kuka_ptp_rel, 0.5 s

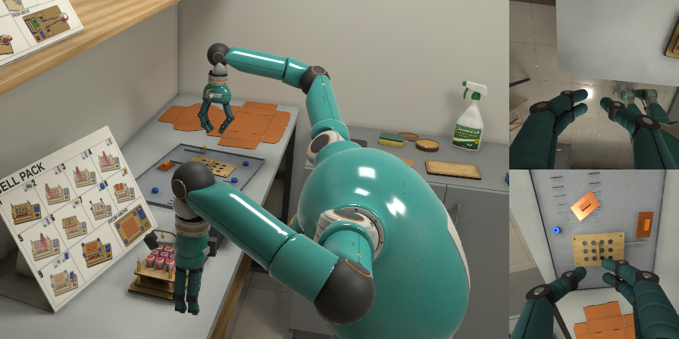R joints 73 113 -37 88 109 -99 23, 425 -540 149, 1 0 -100, 95 -30 1, 22, tips 0 -20 145, 12 19 147, -12 19 146. L joints 126 115 -74 120 -64 104 -58, 361 392 171, 0 0 -100, -8 -100 0, 17, tips 0 18 145, 12 -17 146, -12 -17 147. Torso joints 382. Base. Camera 229 1321 858, 3 -91 -41, -100 -6 6

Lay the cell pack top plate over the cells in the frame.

R: PTP_REL {A1 -6.26, A2 6.46, A3 -10.28, A4 9.69, A5 2.90, A6 21.89, A7 -0.39}
R: GRIP(19.2)
R: SET_thumb({thumb_x 0.0, thumb_y 0.7, thumb_z 0.0})
R: SET_index({index_x 0.0, index_y -1.0, index_z 0.3})
R: SET_middle({middle_x 0.0, middle_y -0.5, middle_z 0.0})
L: PTP_REL {A1 0.02, A2 -0.02, A3 0.02, A4 0.02, A5 0.01, A6 0.02, A7 0.05}
L: GRIP(17.6)
SET_base({forward 0.1, left 0.3, turn_left 0.01})
